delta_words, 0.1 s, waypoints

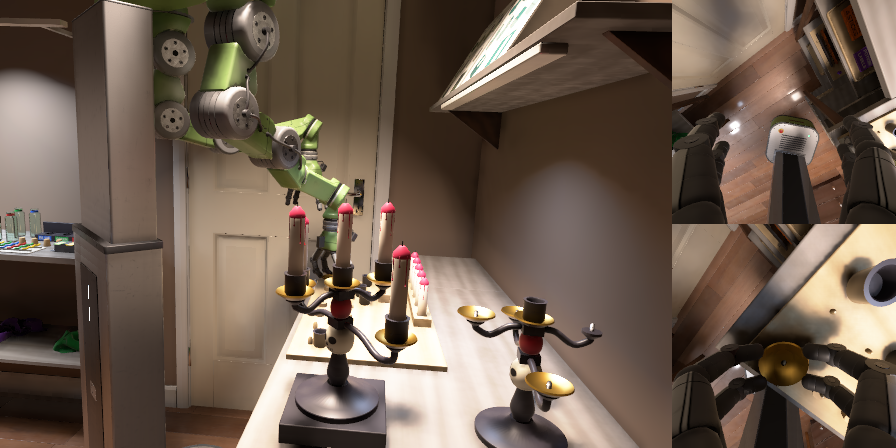R 1 394 1319, 0 100 0, 64 0 -77, 38, tips 19 -27 131, 18 26 130, -18 26 130, -18 -27 130. L -90 206 1573, 0 100 0, 77 0 -64, 126, tips 18 74 147, 18 -74 147, -18 -74 147, -18 74 147. Base. Camera 1217, 1 17 99, 100 -4 0

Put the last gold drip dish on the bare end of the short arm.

R cw 1 close 7t500503500i500497499m500496499r500503499 L right 0 tipaway 0 B500500500
